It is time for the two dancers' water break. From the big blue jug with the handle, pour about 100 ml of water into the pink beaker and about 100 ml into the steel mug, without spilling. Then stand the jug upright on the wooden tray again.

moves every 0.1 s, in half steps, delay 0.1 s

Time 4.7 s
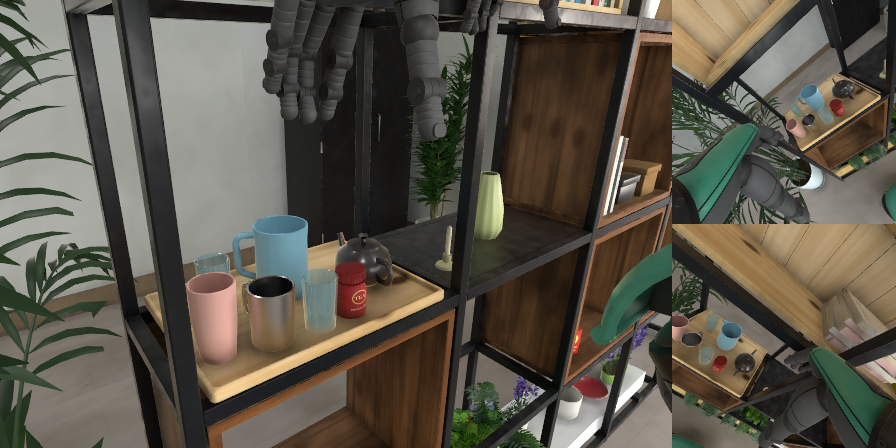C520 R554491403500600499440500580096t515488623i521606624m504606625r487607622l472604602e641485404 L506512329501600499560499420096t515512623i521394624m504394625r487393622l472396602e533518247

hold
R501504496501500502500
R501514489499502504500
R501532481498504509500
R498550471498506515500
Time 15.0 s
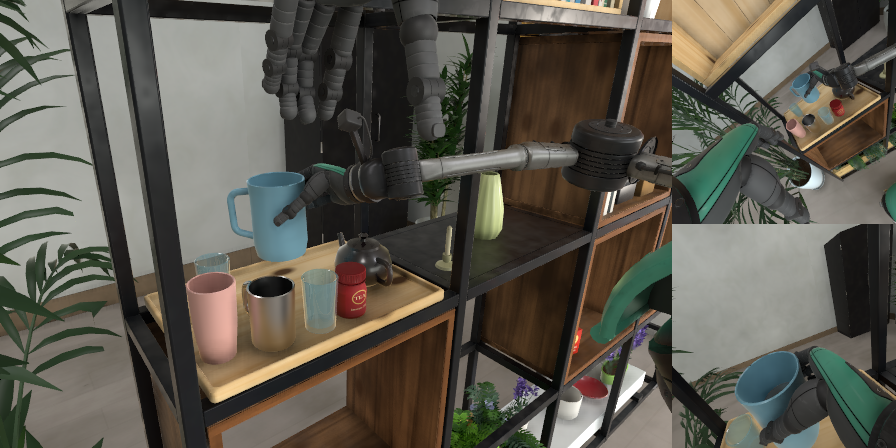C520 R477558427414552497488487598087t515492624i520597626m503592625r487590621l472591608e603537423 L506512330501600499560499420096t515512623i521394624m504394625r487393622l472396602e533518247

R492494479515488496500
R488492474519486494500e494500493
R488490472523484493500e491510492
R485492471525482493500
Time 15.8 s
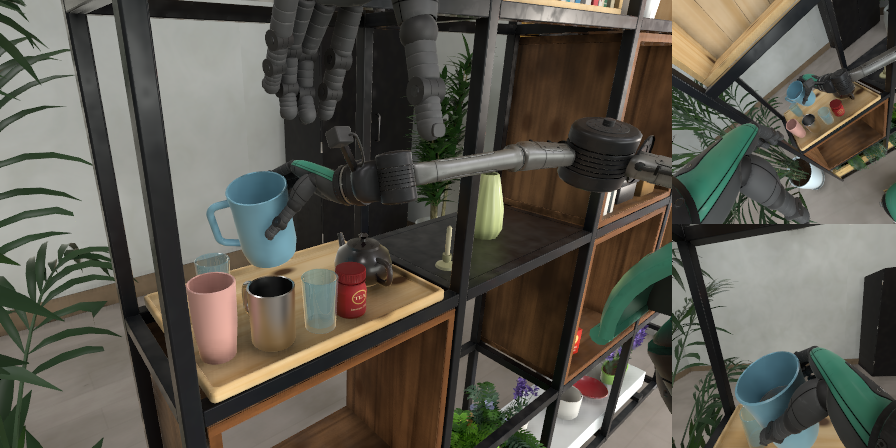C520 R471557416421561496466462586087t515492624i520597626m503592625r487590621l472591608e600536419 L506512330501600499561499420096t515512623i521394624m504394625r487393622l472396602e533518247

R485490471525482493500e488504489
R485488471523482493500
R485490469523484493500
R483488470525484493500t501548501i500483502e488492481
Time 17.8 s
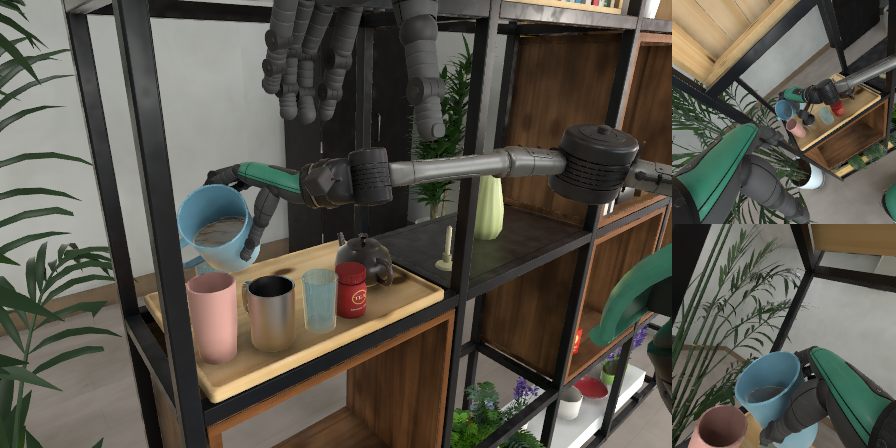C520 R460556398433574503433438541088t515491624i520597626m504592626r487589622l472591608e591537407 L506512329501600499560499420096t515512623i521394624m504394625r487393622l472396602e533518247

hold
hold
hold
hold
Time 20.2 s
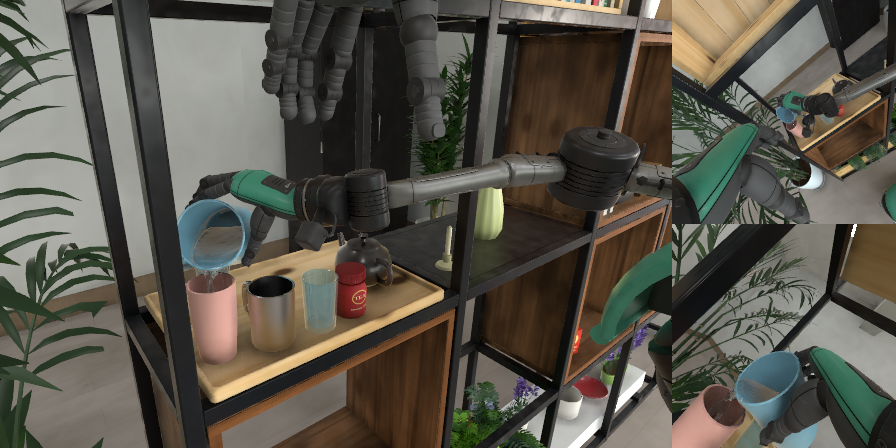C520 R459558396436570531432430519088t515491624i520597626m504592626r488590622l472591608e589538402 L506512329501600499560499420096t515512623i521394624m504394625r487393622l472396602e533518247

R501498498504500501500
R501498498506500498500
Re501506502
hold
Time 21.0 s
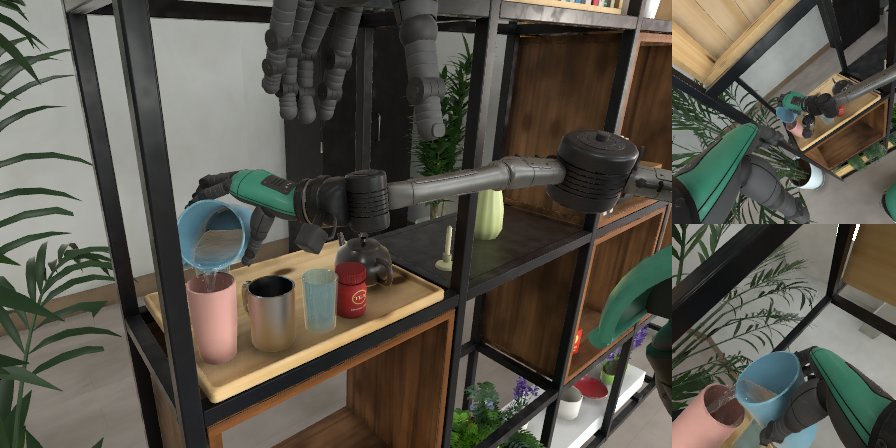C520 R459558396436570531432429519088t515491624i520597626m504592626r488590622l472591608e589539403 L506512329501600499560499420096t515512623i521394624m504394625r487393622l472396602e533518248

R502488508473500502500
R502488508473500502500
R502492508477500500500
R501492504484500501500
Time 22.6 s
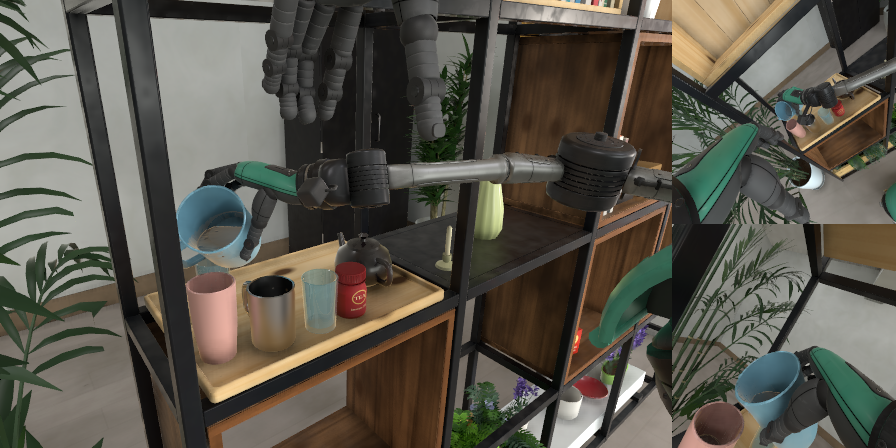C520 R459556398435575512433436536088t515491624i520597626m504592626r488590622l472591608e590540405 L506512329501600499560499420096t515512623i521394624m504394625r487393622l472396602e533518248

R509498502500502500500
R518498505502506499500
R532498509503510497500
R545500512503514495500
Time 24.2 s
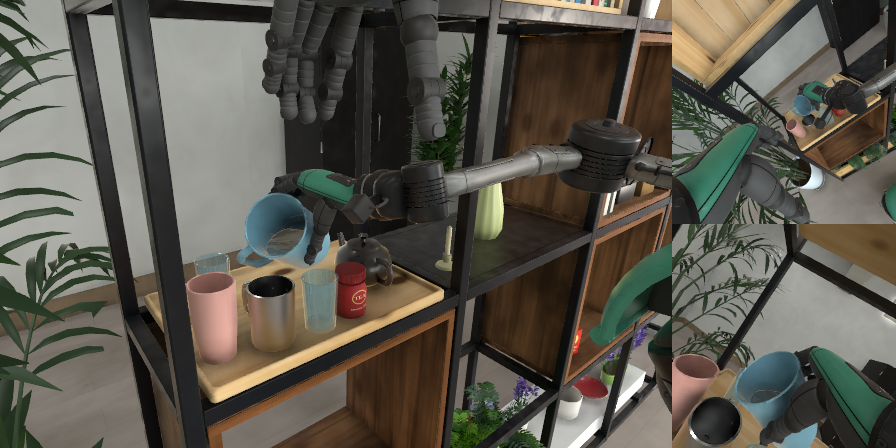C520 R482560404445578531440438550088t515491624i520597626m504592626r488590622l472591608e599537418 L506512329501600499560499420096t515512623i521394624m504394625r487393622l472396602e533518247

R502498501
hold
Rm500480498r500497500
hold
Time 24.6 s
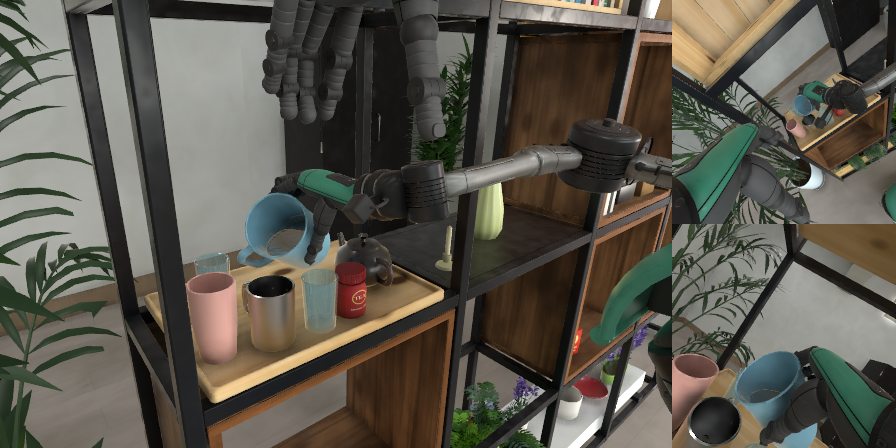C520 R482560405445578531440438550088t515491624i520597626m504592626r487590623l472591608e600537419 L506512329501600499560499420096t515512623i521394624m504394625r487393622l472396602e533518247

hold
hold
hold
hold
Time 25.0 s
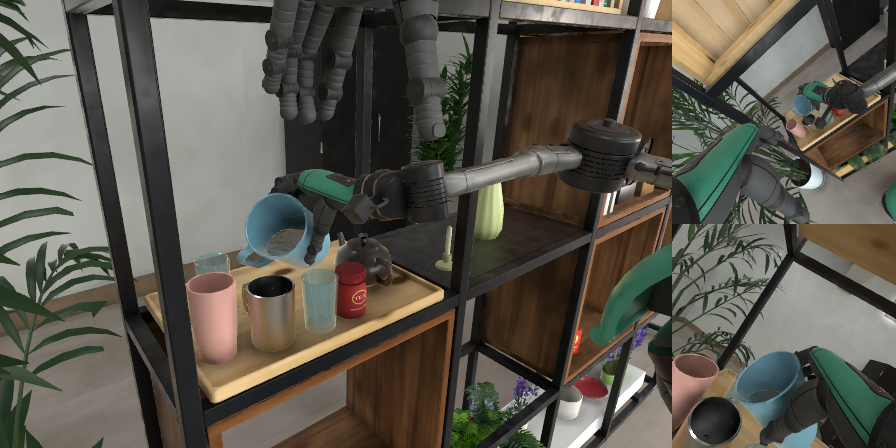C520 R482560404445578531440438550088t515491624i520597626m504592626r487590623l472591608e600537419 L506512329501600499560499420096t515512623i521394624m504394625r487393622l472396602e533518247

hold
hold
hold
R501500496507500496500
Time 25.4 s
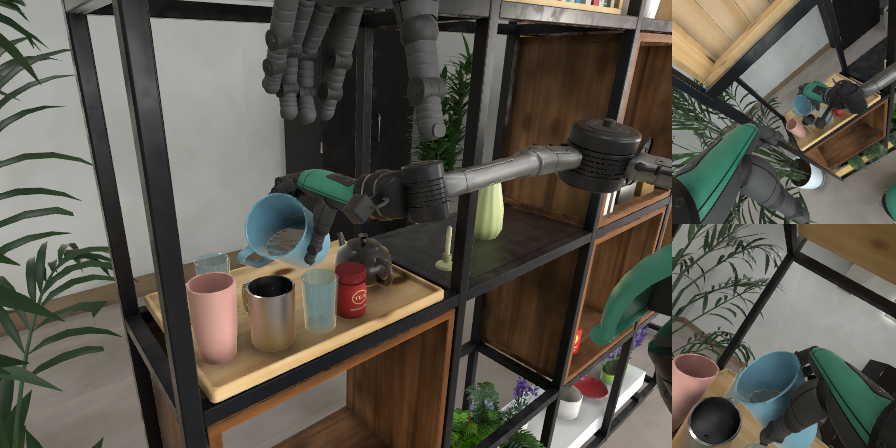C520 R482560405445578531440438550088t515491624i520597626m504592626r487590623l472591608e600537419 L506512329501600499560499420096t515512623i521394624m504394625r487393622l472396602e533518247

R500502494515502494500
R498502492521502492500
R497502490524502491500
R499500490522500491500
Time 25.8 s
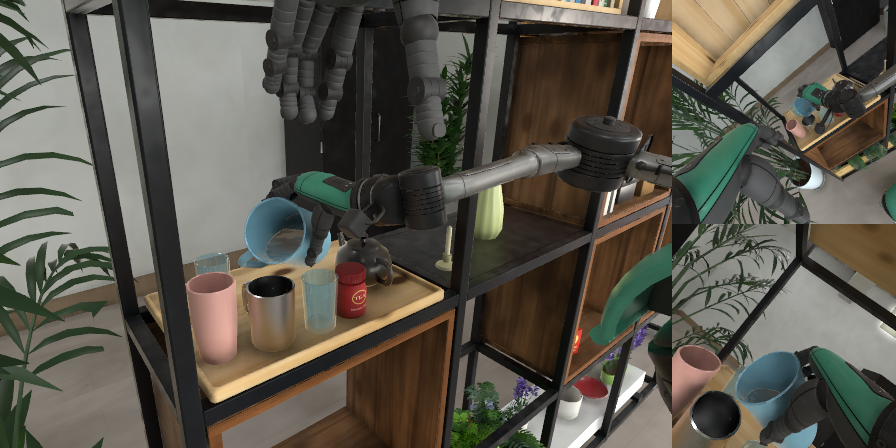C520 R482561404449576539437436544088t515491624i520597626m504592626r487590623l472591608e598536416 L506512329501600499560499420096t515512623i521394624m504394625r487393622l472396602e533518247

R500498492521500492500
R501496496515500496500
R500498494512500497500
R501498496508500498500
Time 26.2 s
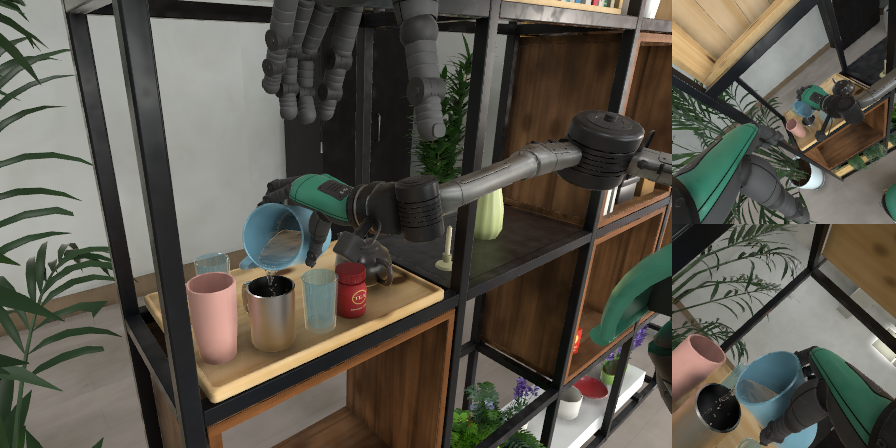C520 R482561403453573549434434535088t515491624i521597626m504592626r487590623l472591608e596534413 L506512329501600499560499420096t515512623i521394624m504394625r487393622l472396602e533518247

R499498498506500498500
R499496498504500499500
R501496498504500499500e499514502
R501496498504500499500e497520503
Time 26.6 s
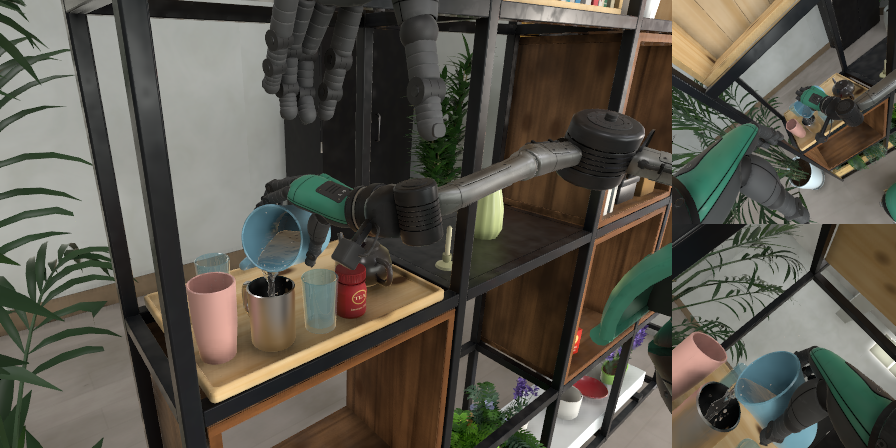C520 R481561402454572552433433532088t515491624i521597626m504592626r487590623l472591608e595533412 L506512329501600499560499420096t515512623i521394624m504394625r487393622l472396602e533518247

R501498498504500499500e496512499
R499496498506500498500e497504497
R499498498506500498500e499502498
R499498498504500499500
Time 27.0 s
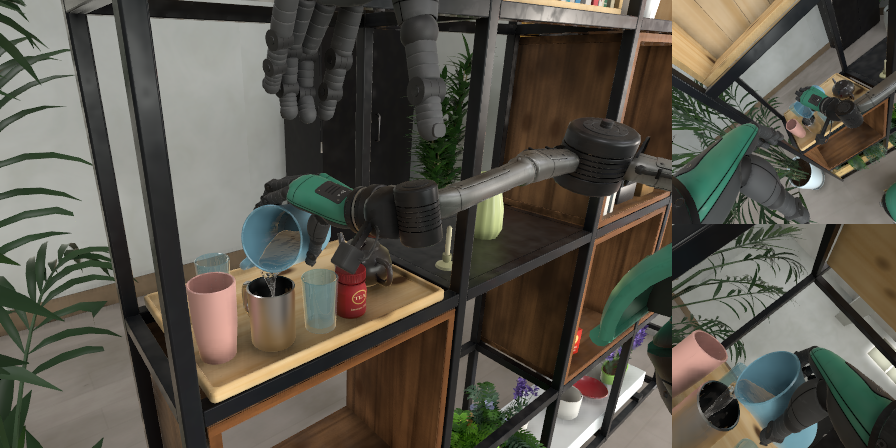C520 R481561402455571554432433530088t515492624i521597626m504592626r487590623l472591608e595536412 L506512330501600499560499420096t515512623i521394624m504394625r487393622l472396602e533518247

R501496498504500499500
R501498498506500498500
R501498498506500498500
R501498498506500498500
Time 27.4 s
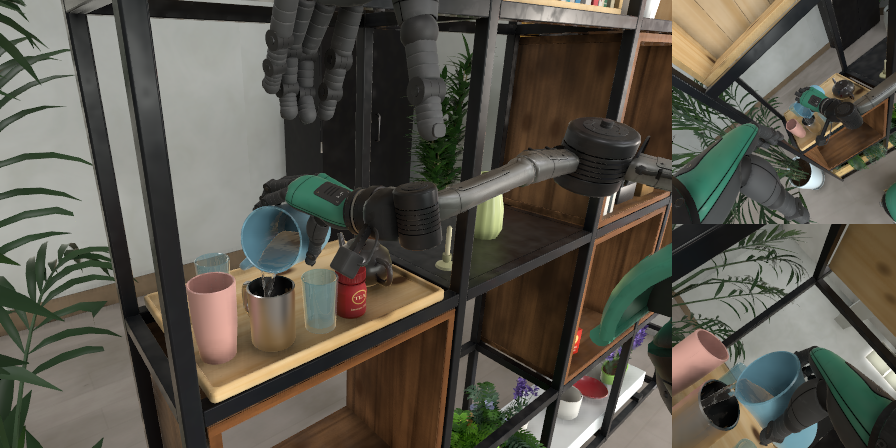C520 R481561402455569557432433528088t515492624i521597626m504592626r487590623l472591608e594536411 L506512329501600499561499420096t515512623i521394624m504394625r487393622l472396602e533518247

R499496498t500545501r501496500
R499496498502500499500
R502498499
R502500501494500502500
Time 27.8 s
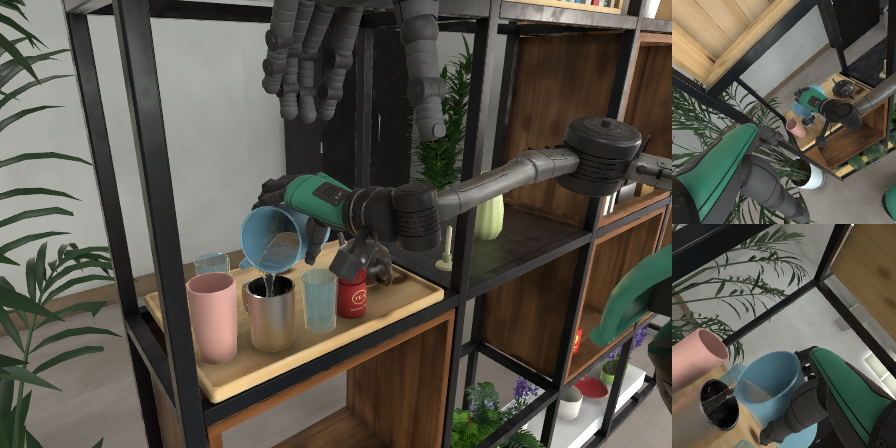C520 R481560401456568558431433527088t515492624i521597626m504592626r487590623l472591608e594535410 L506512329501600499560499420096t515512623i521394624m504394625r487393622l472396602e533518247

R504500507485500504500
R505500509477500507500
R505500511476500509500
R505500509476500509500e511504518
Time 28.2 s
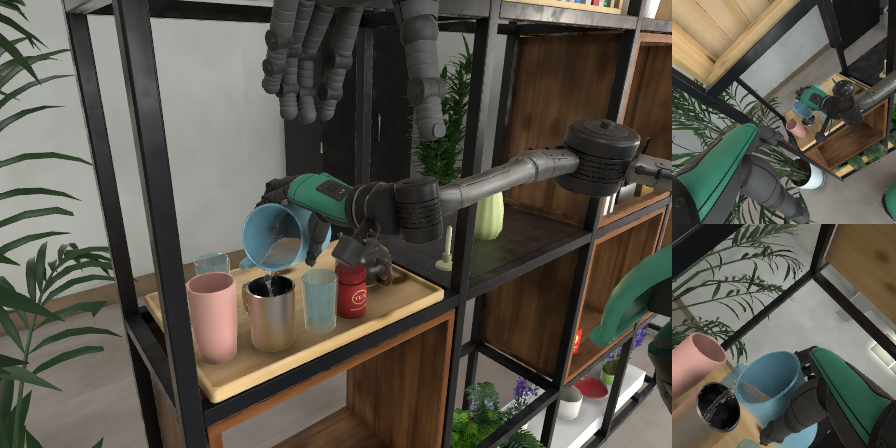C520 R482561402453573549434434535088t515492624i521597626m504592626r488590623l472591608e595536413 L506512329501600499560499420096t515512623i521394624m504394625r487393622l472396602e533518247

R505500509478500509500e511500516
R504496505483500507500
R503496503488500503500
hold
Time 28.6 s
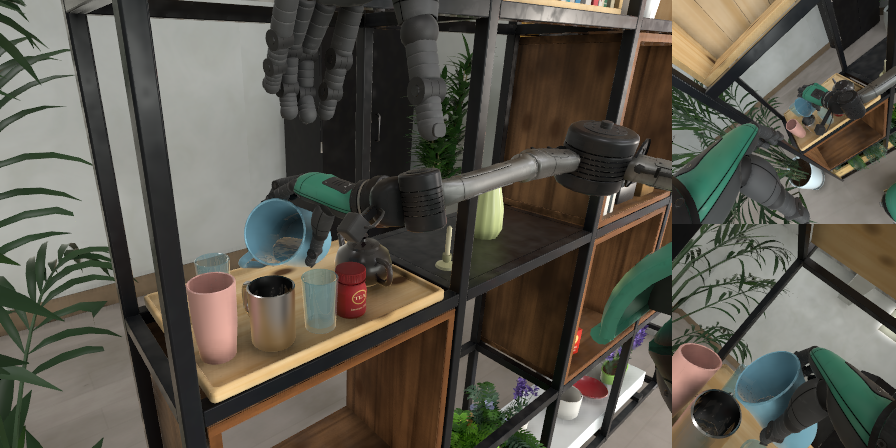C520 R482561404449577539437436544088t515492624i521597626m504592626r488590623l472591608e597537416 L506512329501600499560499420096t515512623i521394624m504394625r487393622l472396602e533518247

hold
hold
hold
hold
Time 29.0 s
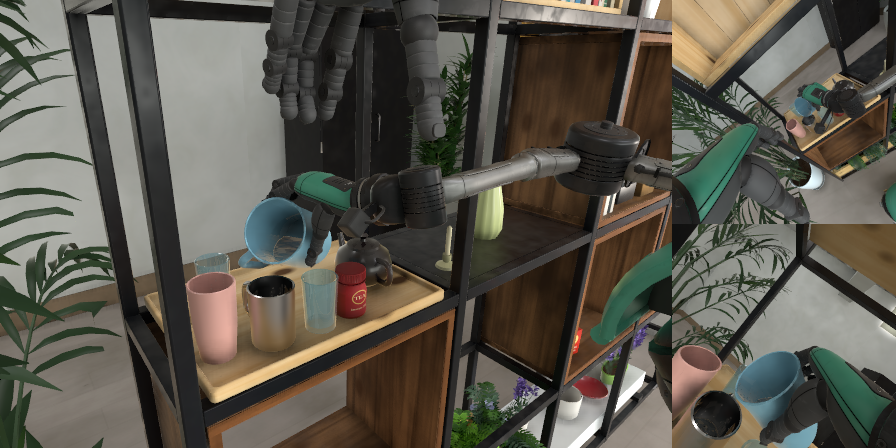C520 R482561404449577537437437545088t515492624i521597626m504592626r488590623l472591608e598537417 L506512329501600499560499420096t515512623i521394624m504394625r487393622l472396602e533518247

hold
hold
hold
hold
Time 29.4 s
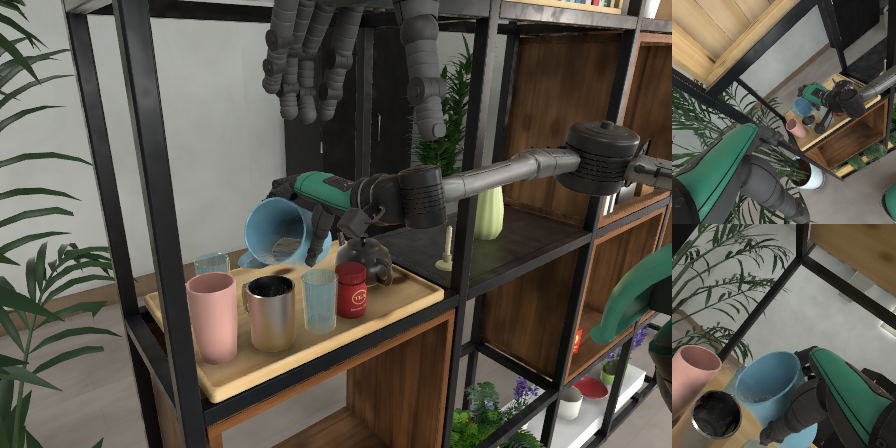C520 R482561404449577538437437545088t515492624i521597626m504592626r488590623l472591608e598537417 L506512329501600499560499420096t515512623i521394624m504394625r487393622l472396602e533518247

hold
hold
hold
hold
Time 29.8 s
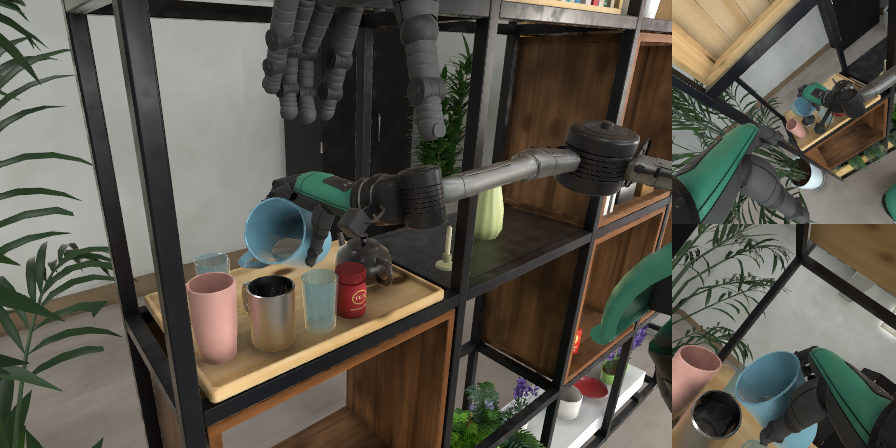C520 R482561404449577538437437545088t515492624i521597626m504592626r488590623l472591608e598537417 L506512329501600499560499420096t515512623i521394624m504394625r487393622l472396602e533518247

hold
hold
hold
R501494504497502503500
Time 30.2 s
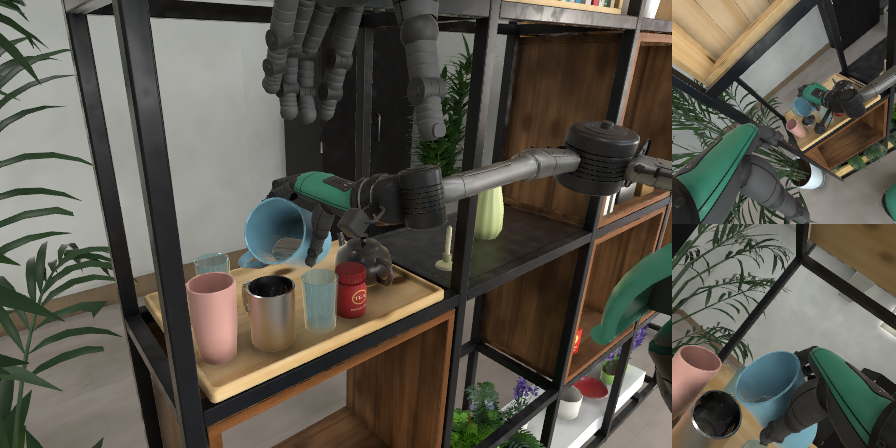C520 R482561404449577538437437545088t515492624i521597626m504592626r488590623l472591608e598537417 L506512329501600499560499420096t515512623i521394624m504394625r487393622l472396602e533518247

R500492508493502506500
R501492516486506508500
R500494521479508512500
R500500527475510516500
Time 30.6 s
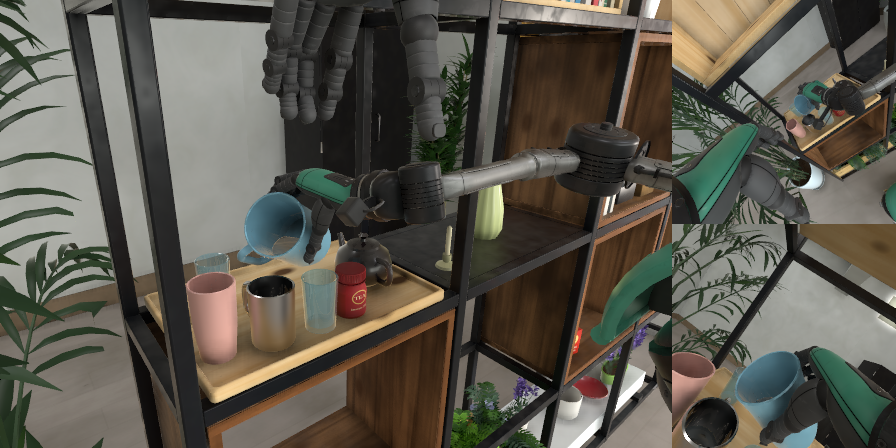C520 R482560406446578533442437552088t515492624i521597626m504592626r488590623l472591608e598538418 L506512329501600499560499420096t515512623i521394624m504394625r487393622l472396602e533518247

R500506529473510516500e510510514
R498508530472510517500e510502512
R498508528472510517500e510508512
R499508525472510517500e507514510
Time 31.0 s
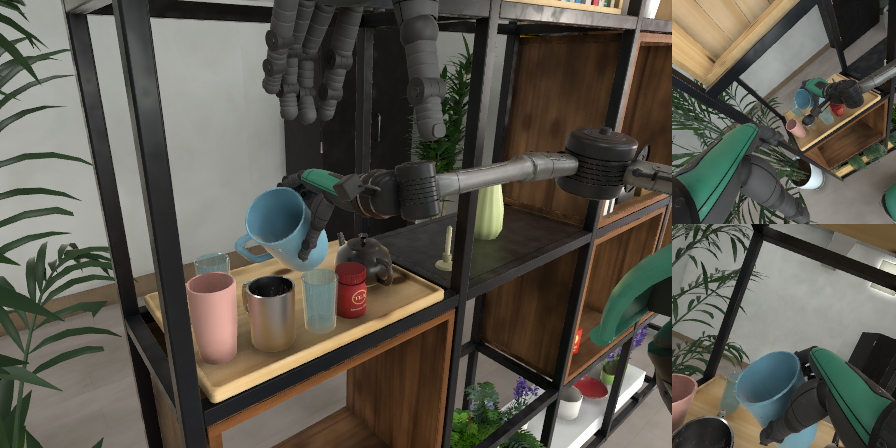C520 R481561412439576522454443568088t515492624i521597626m504592626r488590623l472591608e600540420 L506512330501600499560499420096t515512623i521394624m504394625r487393622l472396602e533518247

R499508525472512517500e507512508
R497504526472512519500t501544501i500485502e506502507
R497510526472510517500e504510507
R495504526472510517500e509512508
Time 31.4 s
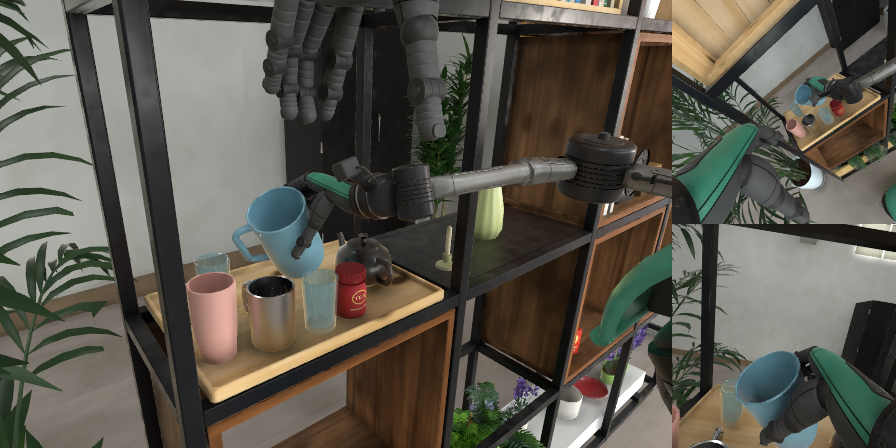C520 R480564417431571512466454582088t515492624i521597626m504592626r488590623l472591608e602542422 L506512329501600499560499420096t515512623i521394624m504394625r487393622l472396602e533518247

R495504526472510517500e504508505
R497504526472512519500e506498505
R497506524472512517500e503504503
R495500524473510516500e503504503
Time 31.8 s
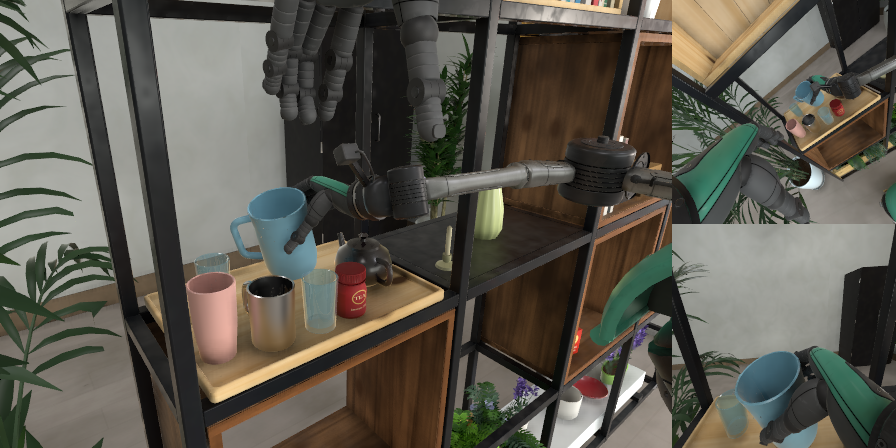C520 R479565422423563503478469593088t515492624i520597626m504592626r487590623l472591608e603544423 L506512330501600499560499420096t515512623i521394624m504394625r487393622l472396602e533518247

R494510523473510516500e501506502
R495526520475510516500e498512501
R496544516479508512500e502518501
R498550509488504508500e500520500
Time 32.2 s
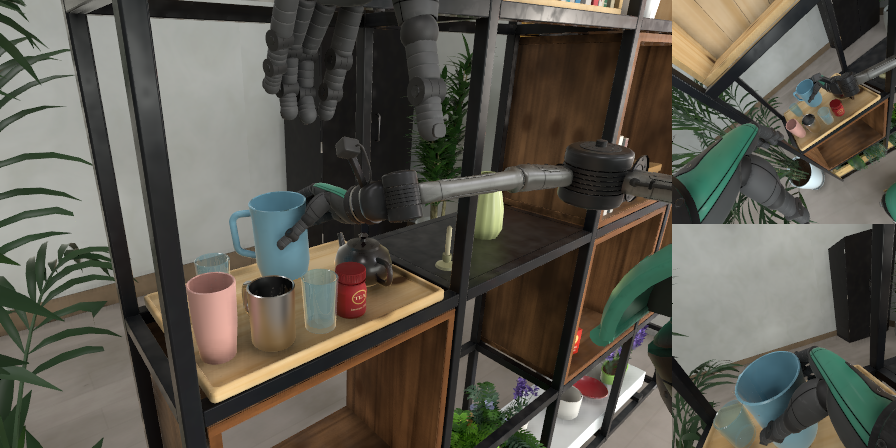C520 R477568426416554498488485598088t515492624i520597626m504592626r487590623l472591608e603546424 L506511329501600499560499420096t515512623i521394624m504394625r487393622l472396602e533518247

R499548504495502504500e498520499
R500536500
R501524498
R501510498
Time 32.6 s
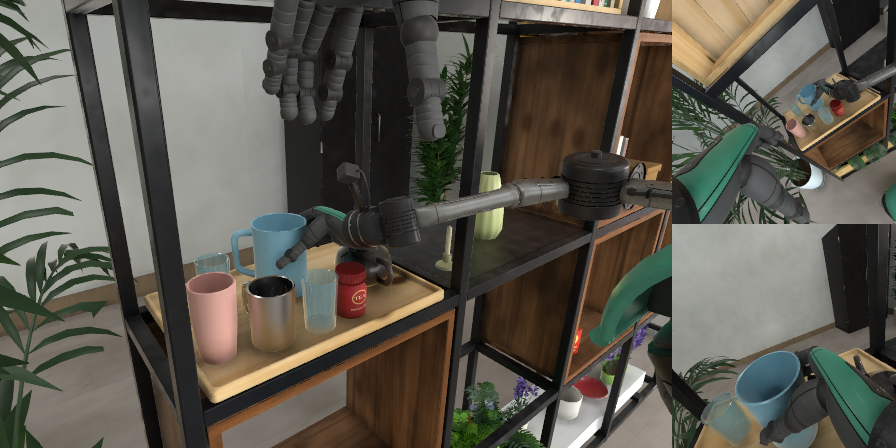C520 R477578427415552497490489599088t515492624i520597626m504592626r487590623l472591608e603550424 L506512329501600499560499420096t515512623i521394624m504394625r487393622l472396602e533518247

R502506499
hold
hold
hold
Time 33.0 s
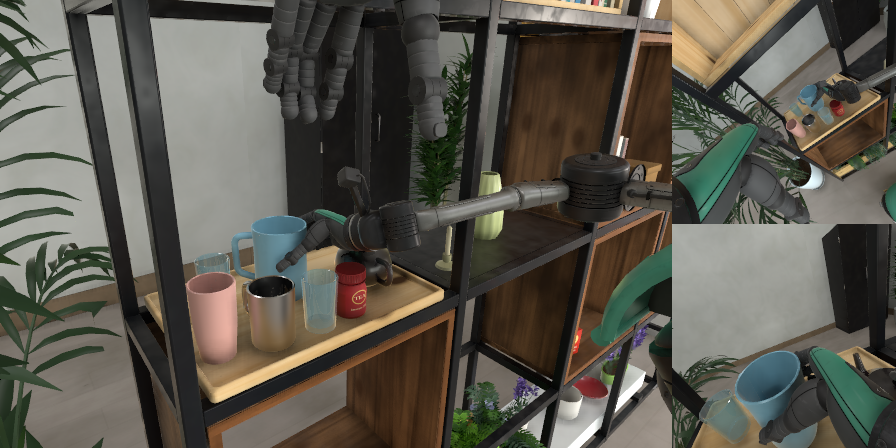C520 R477578427414552497490489599088t516492624i521597626m504592626r488590622l472591608e603551423 L506511329501600499561499420096t515512623i521394624m504394625r487393622l472396602e533518247

Rt499533503i500489502m500484499r500497500
Rt500511502i500496501m500495500r500499500
Rt500499500i500501500m500501500r500501500l500501500
R500502500t500499499i500501500m500501500r500501500
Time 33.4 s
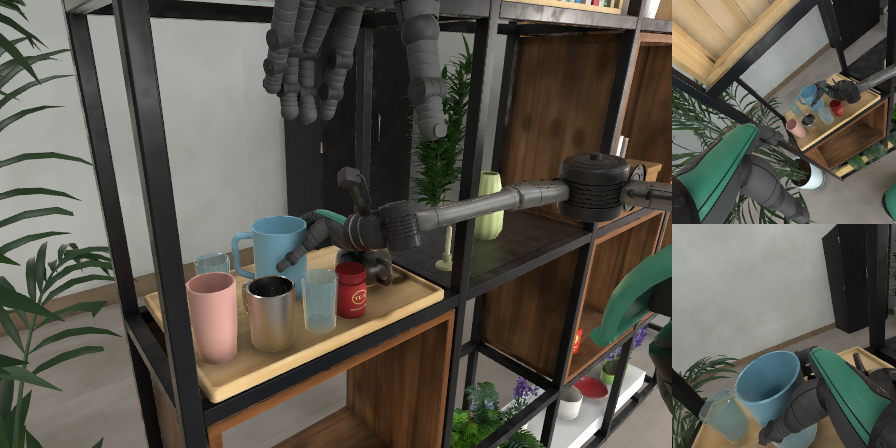C520 R477578427415552497490488599090t516491624i521598626m504593626r487590622l472591608e603551423 L506511329501600499560499420096t515512623i521394624m504394625r487393622l472396602e533518247

Rt500499499i500501500m500502500r500502500l500502499
Rt499499499i500501500m500502500r500503500l500503499
Rt499494496i500505498m500507500r500508500l500507497
Rt499488493i500514493m500518496r500517497l499514493
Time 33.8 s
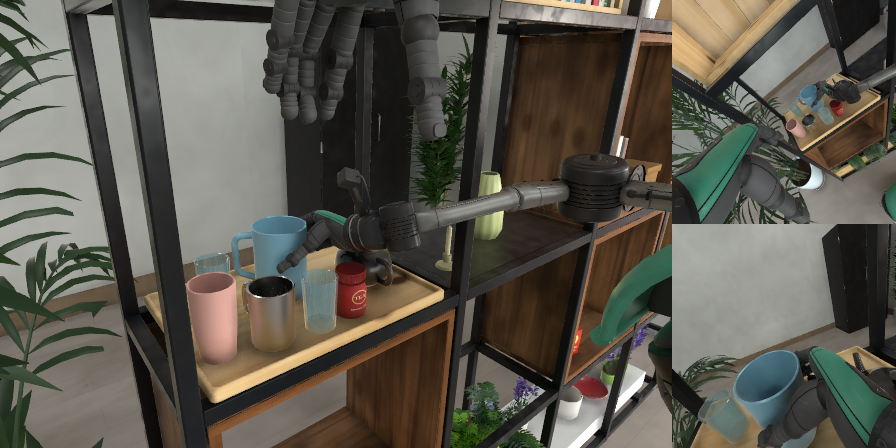C520 R477579427415552497490489599095t516488623i521602625m504595626r487593622l472592608e603551423 L506511329501600499560499420096t515512623i521394624m504394625r487393622l472396602e533518247

Rt501487493i500516492m500519495r500518496l500514492
Rt498492496i500510495m500514494r500515495l500516490
Rt499498499r500510496
R504496501t500502501l499508494
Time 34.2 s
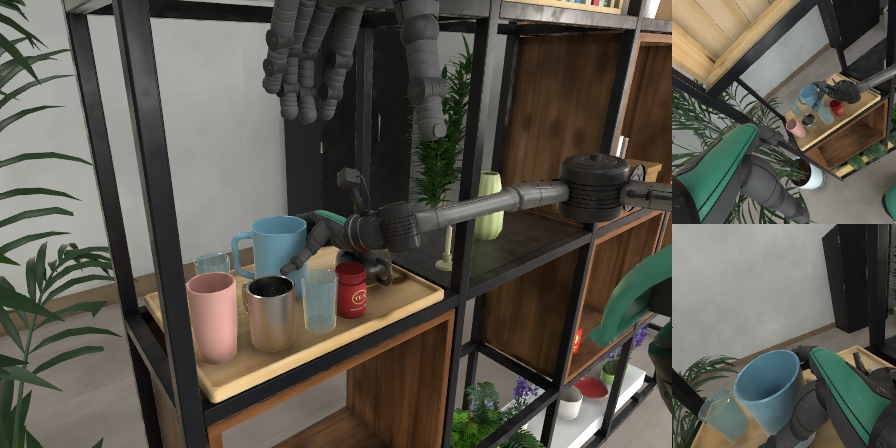C520 R477579427415552497490489599096t515475616i521616618m504614621r487612618l473608600e603551423 L506511329501600499560499420096t515512623i521394624m504394625r487393622l472396602e533518247

R513488500t500503502
R532472503t501502501
R550458506t501500500
R562444507t499500500l499503498
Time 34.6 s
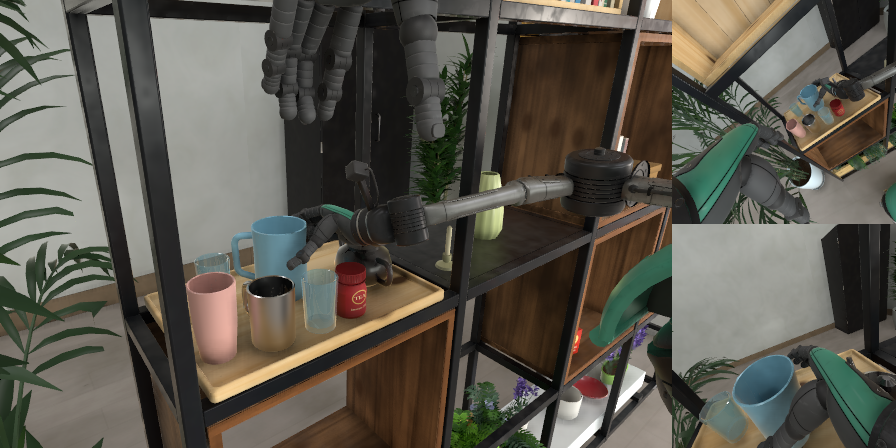C520 R481575427415552497490489599096t515479618i521616618m504615620r487616617l472611598e605549426 L506512329501600499560499420096t515512623i521394624m504394625r487393622l472396602e533518247

R570436505t499500500
R570432498t499500500
R568432491l500501499
R559436487
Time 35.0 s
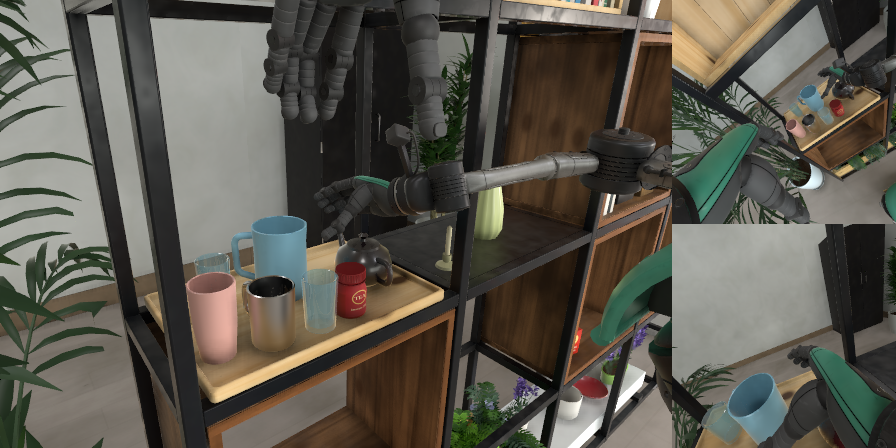C520 R495562428414552497490488599096t515479618i521616618m504615620r487616617l472613596e617542434 L506511330501600499560499420096t515512623i521394624m504394625r487393622l472396602e533518247

R550444487
R536460489
R521476494
R510490497
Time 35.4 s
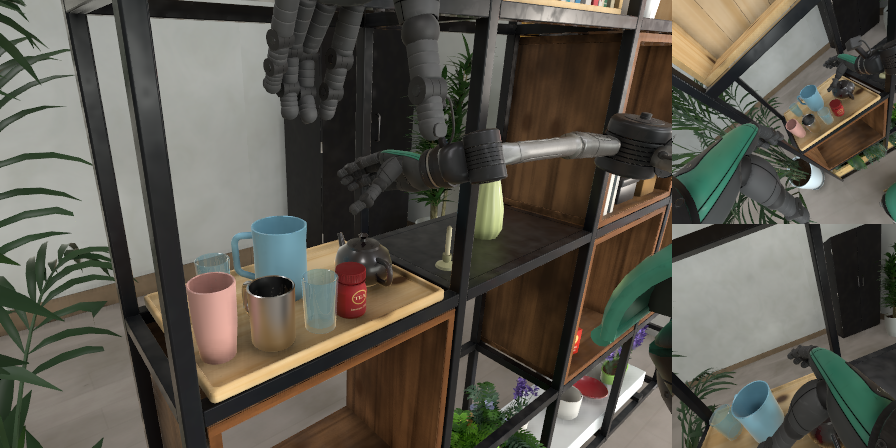C520 R505552425414552497490488599096t515479618i521616618m504615620r487616616l472613596e625537437 L506511329501600499560499420096t515512623i521394624m504394625r487393622l472396602e533518247

hold
R500498500
hold
hold
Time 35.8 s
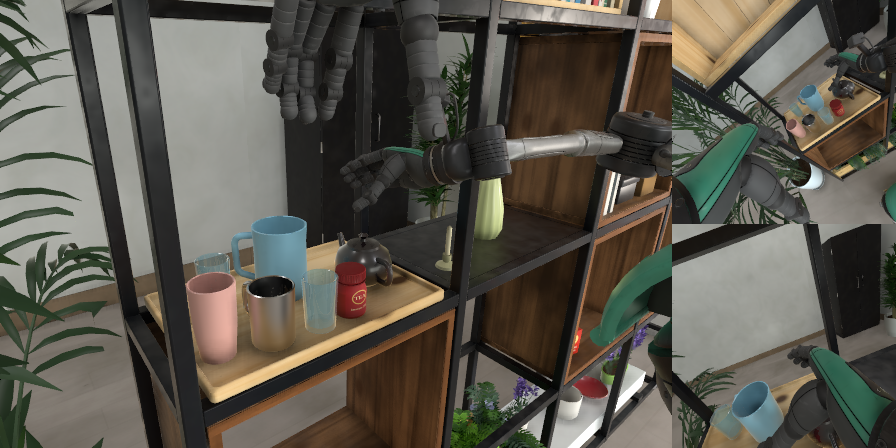C520 R506551425415552497490488599096t515479618i521616618m504615620r487616616l472613596e626536438 L506512329501600499560499420096t515512623i521394624m504394625r487393622l472396602e533518247

hold
hold
hold
hold
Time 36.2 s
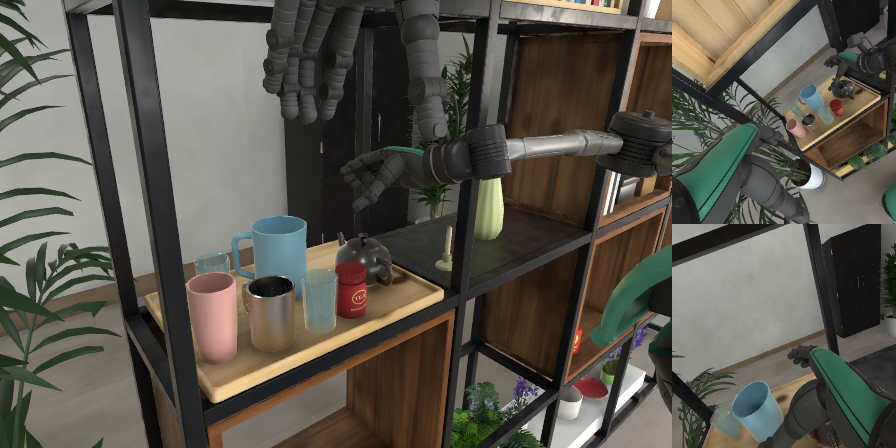C520 R506551425415552497489488599096t515479618i521616618m504615620r487616616l472613596e626536438 L506511329501600499560499420096t515512623i521394624m504394625r487393622l472396602e533518247

hold
hold
hold
hold
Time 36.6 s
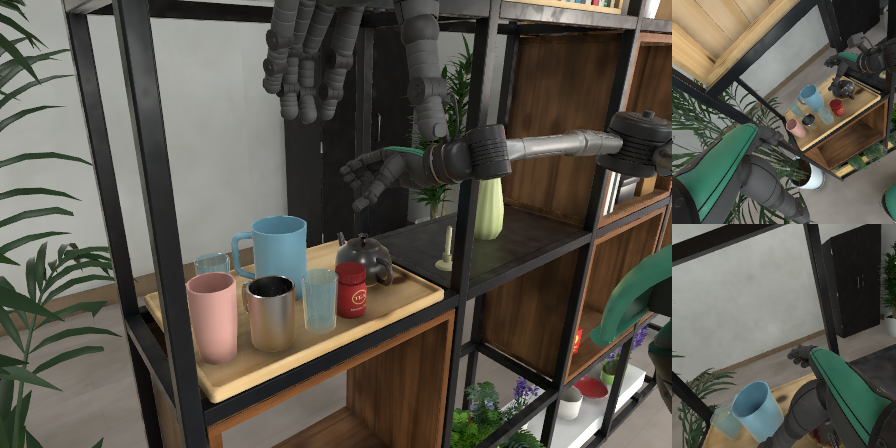C520 R506551425415552497489488599096t515479618i521616618m504615620r487616616l472613596e626536438 L506511329501600499560499420096t515512623i521394624m504394625r487393622l472396602e533518247

hold
hold
hold
hold
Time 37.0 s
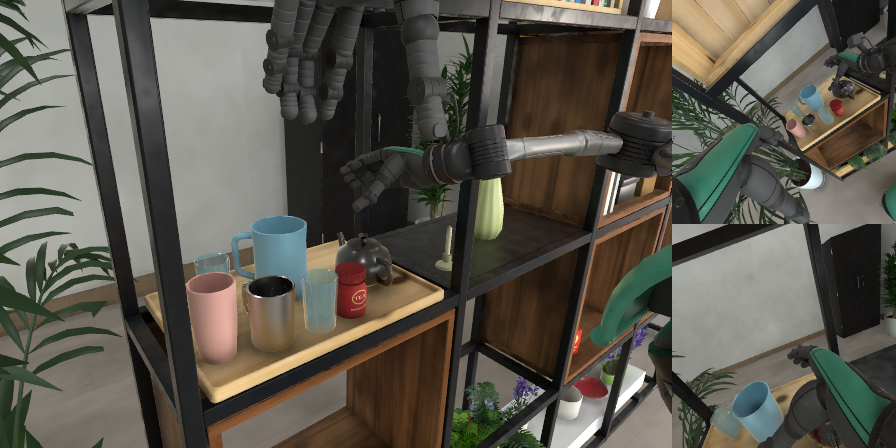C520 R506551425415552497489488599096t515479618i521616618m504615620r487616616l472613596e626536438 L506511329501600499560499420096t515512623i521394624m504394625r487393622l472396602e533518247

hold
hold
hold
hold
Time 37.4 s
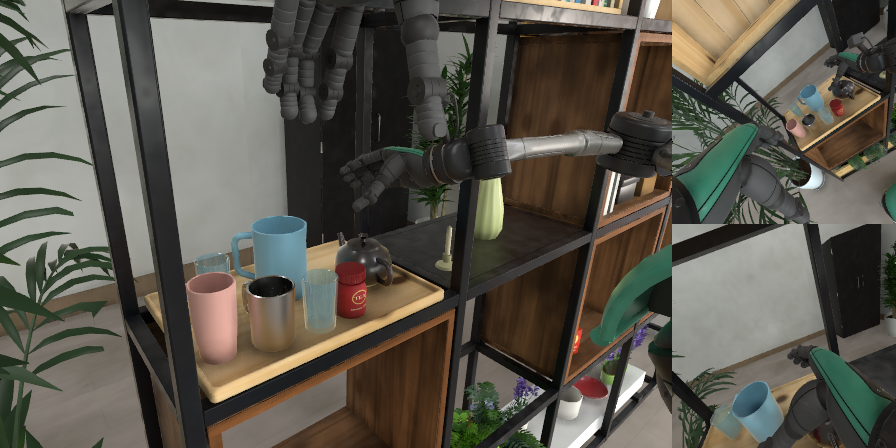C520 R506551425415552497489488599096t515479618i521616618m504615620r487616616l472613596e626536438 L506511329501600499560499420096t515512623i521394624m504394625r487393622l472396602e533518247

done
